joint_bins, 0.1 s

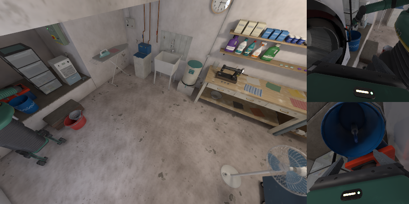R joints 84 105 74 110 40 -64 -116, 537 -432 760, 49 -24 -84, 43 90 -1, 110. L joints 41 32 11 137 60 60 5, 351 124 950, 16 -85 -51, -98 -9 -16, 110. Torso joints 632. Base. Camera -2056 -144 2139, 19 -60 -77, -94 -34 4

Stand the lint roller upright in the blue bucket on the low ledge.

done
